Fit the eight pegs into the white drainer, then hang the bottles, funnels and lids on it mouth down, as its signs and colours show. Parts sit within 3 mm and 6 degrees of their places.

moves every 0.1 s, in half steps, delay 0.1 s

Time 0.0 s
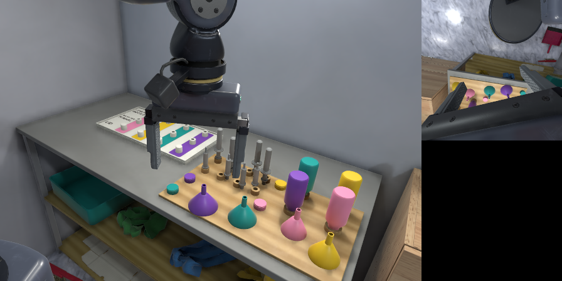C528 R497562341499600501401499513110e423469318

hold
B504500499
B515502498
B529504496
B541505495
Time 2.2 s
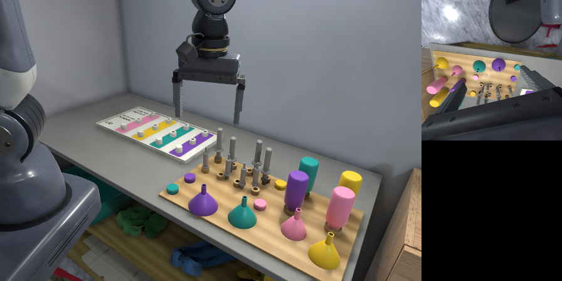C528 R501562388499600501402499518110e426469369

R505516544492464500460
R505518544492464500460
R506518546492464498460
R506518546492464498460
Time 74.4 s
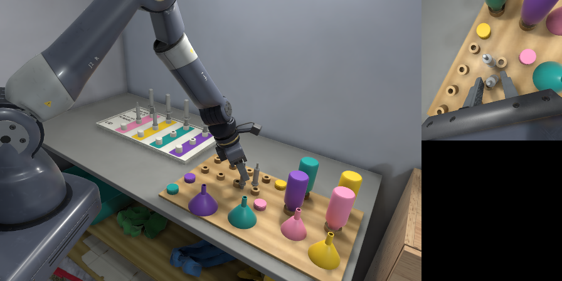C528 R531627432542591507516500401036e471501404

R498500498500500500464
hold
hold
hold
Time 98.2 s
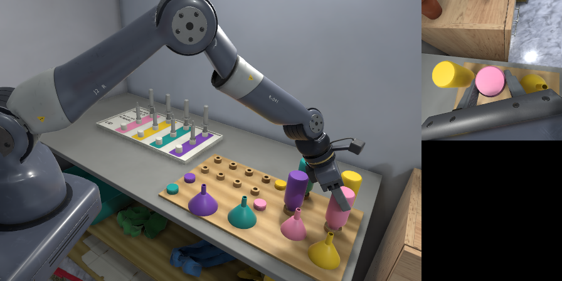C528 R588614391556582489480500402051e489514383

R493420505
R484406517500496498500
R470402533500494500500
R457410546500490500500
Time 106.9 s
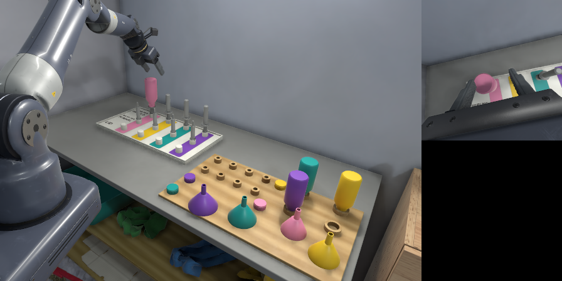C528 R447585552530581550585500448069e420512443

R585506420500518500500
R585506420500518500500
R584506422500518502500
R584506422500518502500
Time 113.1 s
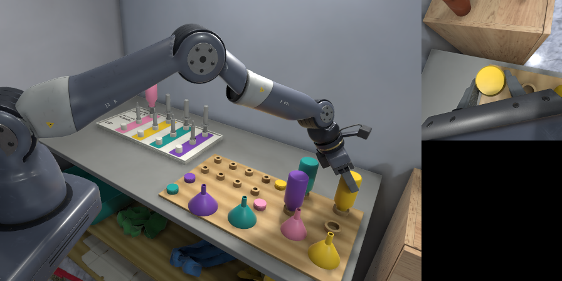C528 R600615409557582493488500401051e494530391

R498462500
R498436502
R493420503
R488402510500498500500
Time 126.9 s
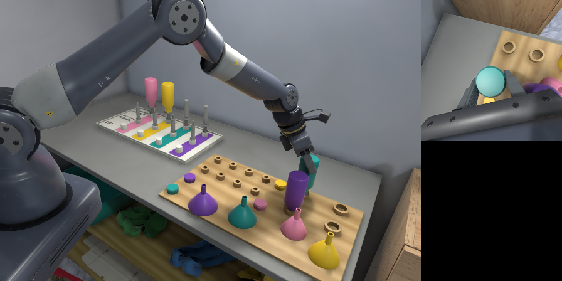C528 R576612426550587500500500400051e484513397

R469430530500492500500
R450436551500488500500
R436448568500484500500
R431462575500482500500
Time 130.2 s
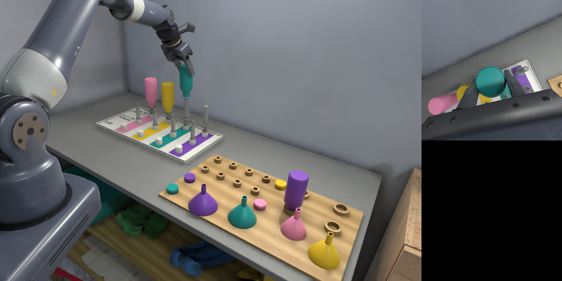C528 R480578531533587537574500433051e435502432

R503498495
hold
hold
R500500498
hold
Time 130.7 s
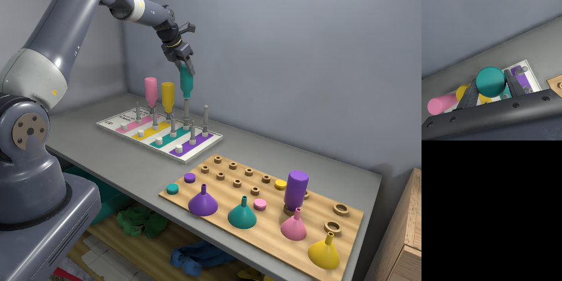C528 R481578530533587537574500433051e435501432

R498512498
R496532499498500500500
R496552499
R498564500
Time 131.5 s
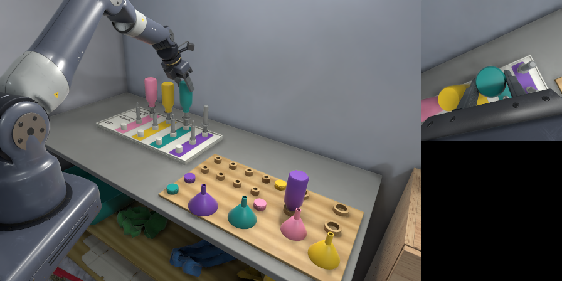C528 R480595530534587536574500433051e436508437

R500522498
hold
hold
R498498498500500502518
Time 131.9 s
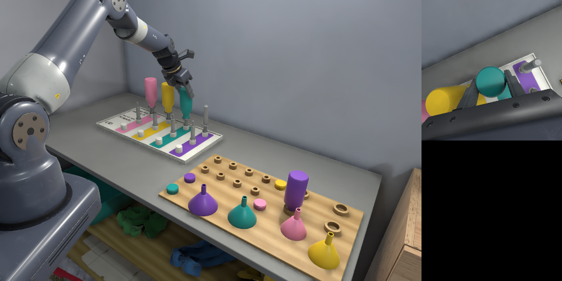C528 R480601530534587536574500433051e436510438

hold
hold
hold
hold
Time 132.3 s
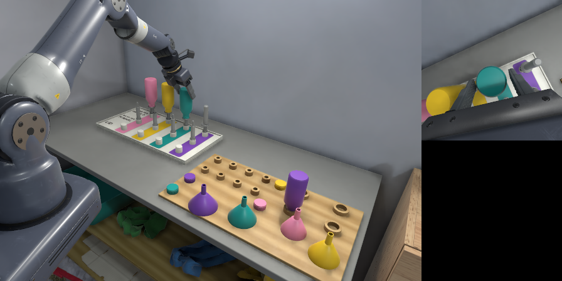C528 R480600530533587536574500433069e437510438

hold
hold
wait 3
R500472498
R503442497
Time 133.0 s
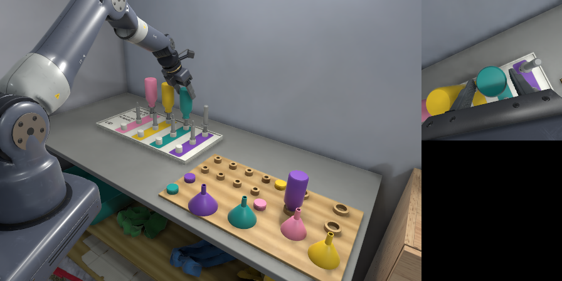C528 R480600530533587536574500433069e436509438

R506426489502502498500
R515434479500504498500
R530458455500510500500
R545484432500514500500
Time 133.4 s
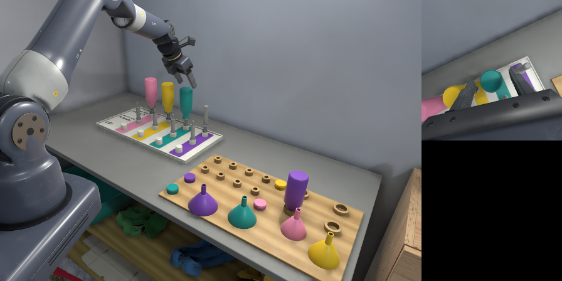C528 R481587528534587536573500431069e436504434

R557500416500518500500
R563508409500520500500
R565510406500520500500
R563510405500520500500
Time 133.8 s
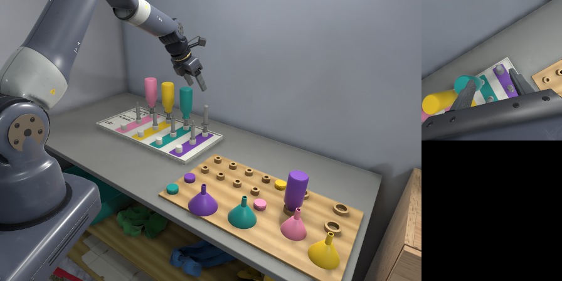C528 R495587509539587531562500422069e441495423

R563510405500520500500
R561510407500518500500
R563510405500520500500
R563510405500520500500
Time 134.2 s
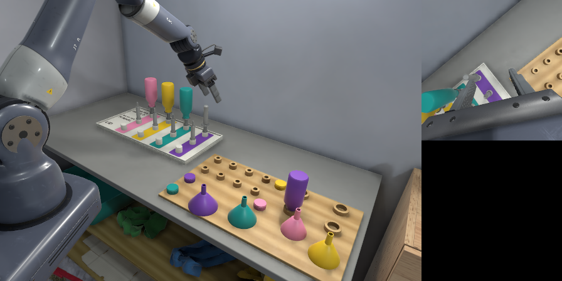C528 R507589491542587526552501414069e445491417

R564510403498520500500
R561510405498520500500
R561510407500520500500
R563510405500520500500
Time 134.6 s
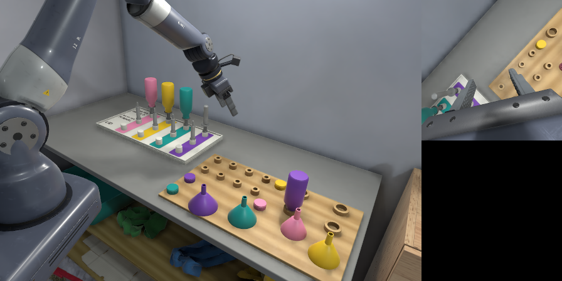C528 R521592471546587519538500408069e450489409

R563510405500520498500
R563512405498520498500
R561510407498520500500
R561510407500520500500
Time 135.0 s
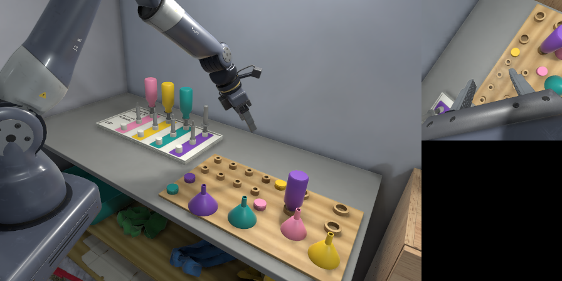C528 R535594450548587512524500403069e457489402

R562510403500520500500
R561510405500520500500
R561510409500520498500
R561510407498520498500
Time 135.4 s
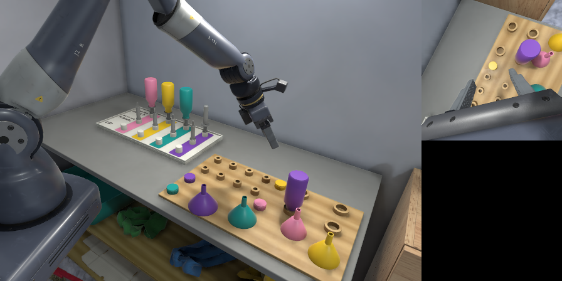C528 R549597430549587505509500400069e464491395

R558510410498518500500
R550514419500516500500
R535520444500512498500
R518526471498508500500
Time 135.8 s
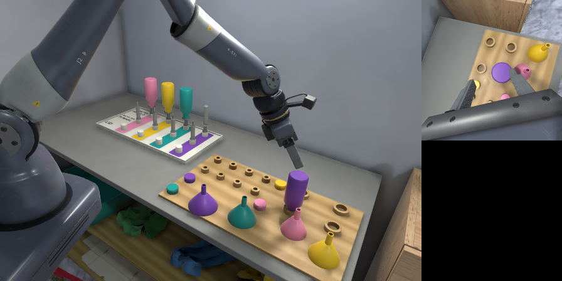C528 R562600411550587498495500400069e472495389

R506518489
R498508498500500500500
R498498500
hold
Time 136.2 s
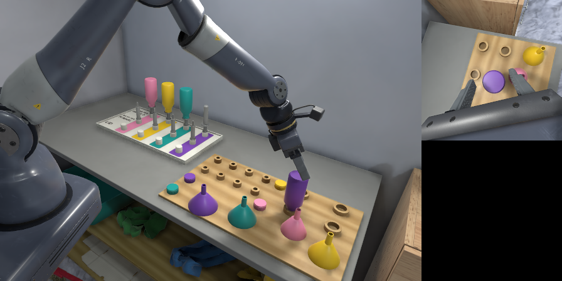C528 R564604407550587496492500400069e475498388

R498500500
R498516502
R496532501
R498540502
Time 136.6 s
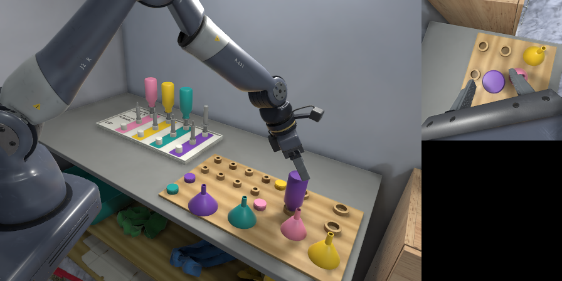C528 R564606407550587496492500400069e476499389

R498540502
R498532500
R498522500
R498512500
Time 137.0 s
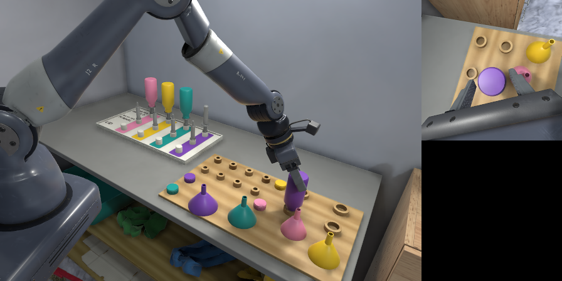C528 R564613407550587496492500400069e479503390

hold
hold
R498498500500500500480
hold
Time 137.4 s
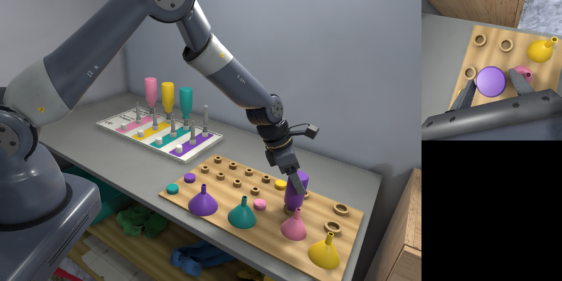C528 R564615407550587496492500400069e480504390

hold
hold
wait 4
R498498502
hold
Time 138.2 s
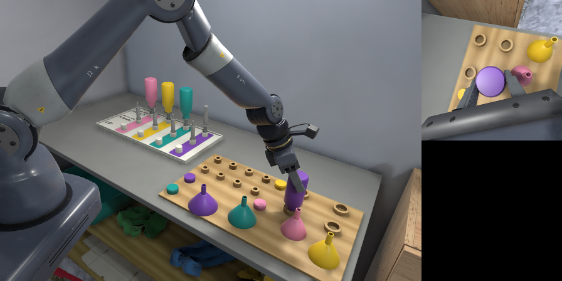C528 R564615407550587496492500400051e480504390

hold
hold
R498480500
R498462500
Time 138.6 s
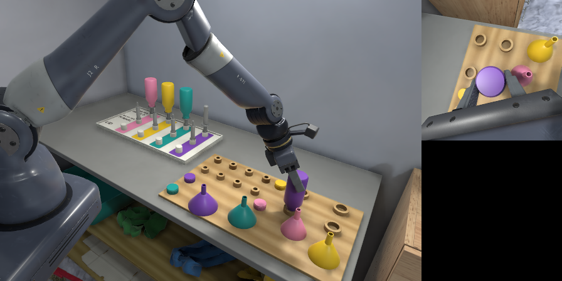C528 R564615407549587496492500400051e480503390

R492450507500498500500
R485446521500496500500
R471452551500490500500
R456460579500484500500
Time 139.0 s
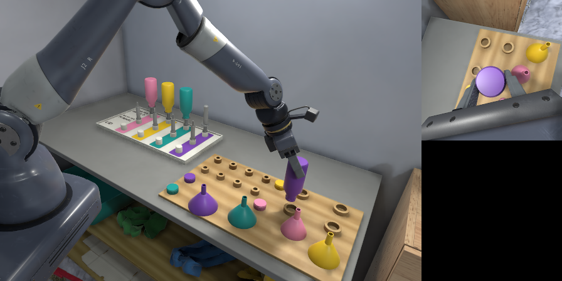C528 R561603413550587498496500400051e473496390

R445466593500482500500
R443470594500482500500
R444472596500480500500
R444472598500480500500
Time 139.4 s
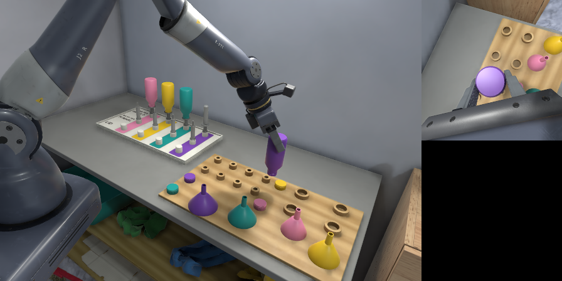C528 R549596434550587505510500401051e464492397

R444472598500480500500
R444470598502480500500
R442470598502480500500
R443470596500480500500
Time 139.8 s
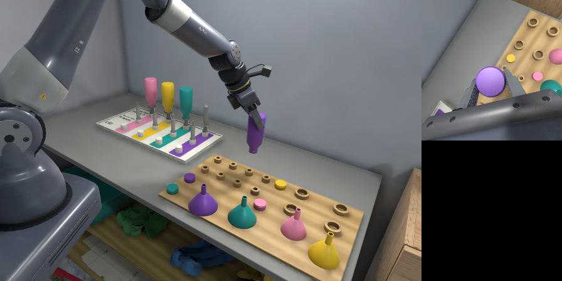C528 R538591452548587511523500403051e458490402

R444470596500480500500
R444472596502480500500
R445472595502480500500
R445472595500480500500
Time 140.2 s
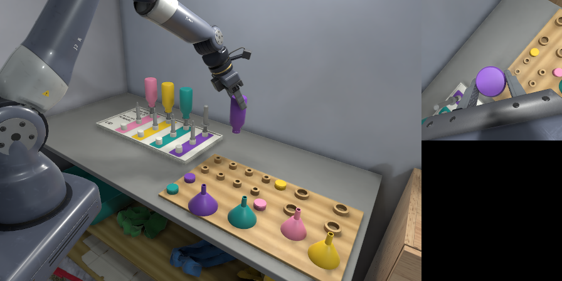C528 R526585474546587519538500407051e452490409

R443472596500480500500
R443472596502480500500
R445470595502480500500
R445470593500480500500
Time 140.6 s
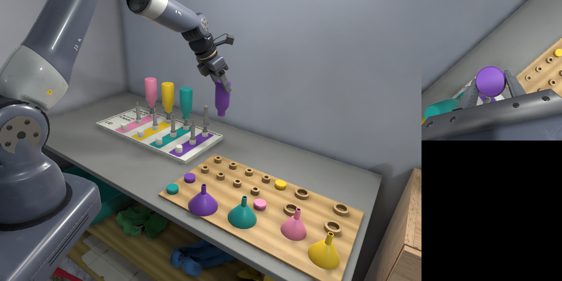C528 R513579495543587526551500414051e446492416

R446476589500482500500
R452484580502484500500
R468502554502488500500
R481516531502492500500
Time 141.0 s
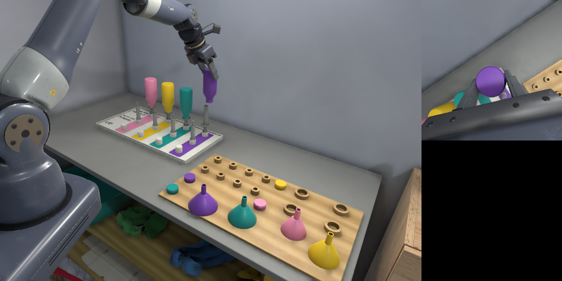C528 R503575514539587531562500421051e443496424

R494512511
hold
hold
hold
hold
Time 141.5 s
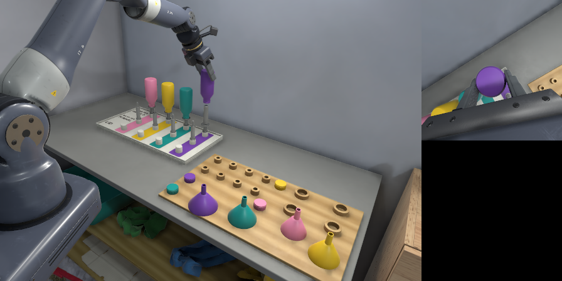C528 R501577517538587532564501423051e443499426

hold
R501500496
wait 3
R497506497
R495516497498500500500
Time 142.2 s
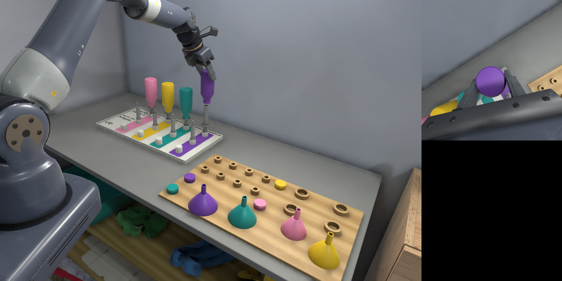C528 R501578516538587532563501423051e443499427

R495532497
R498546498
R500556498
R500560498
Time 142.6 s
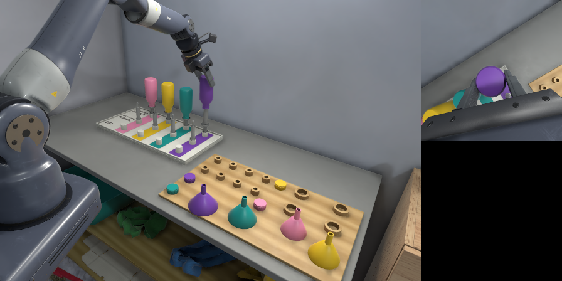C528 R501586516538587531563500423051e444502429

R498554498
R498546498
R498534498
R500522498
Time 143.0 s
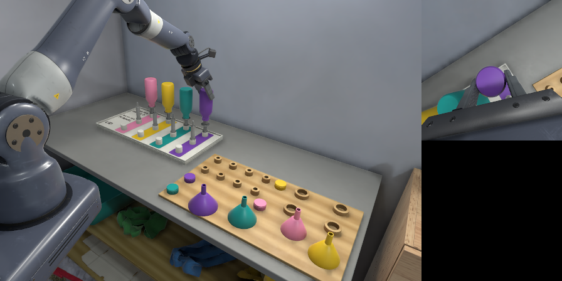C528 R501597516539587531563500423051e445506431

R500510498
hold
hold
hold
R498498498500500502517
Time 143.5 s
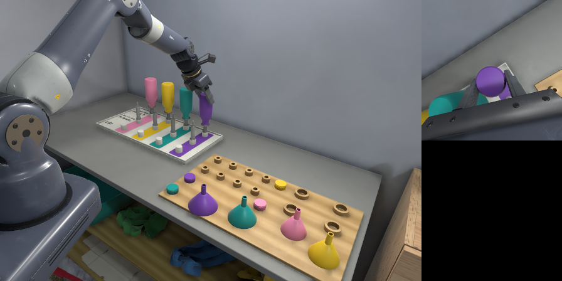C528 R501600516539587531563500423051e445507432

hold
R500498498
hold
hold
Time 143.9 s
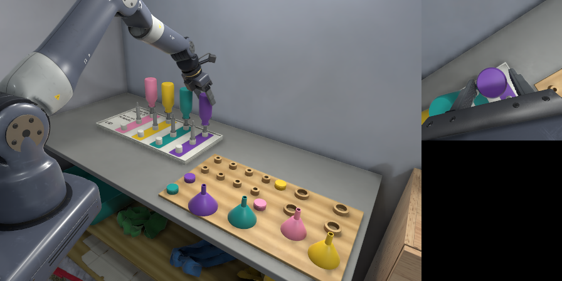C528 R501600516538587531563500423068e445507432

hold
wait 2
R498498498500500500481
hold
hold
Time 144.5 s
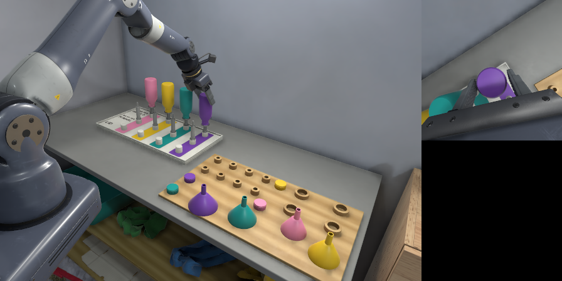C528 R500600516538587531563500423058e445507432

R500498498
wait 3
R500496500
R502496500
R502498500
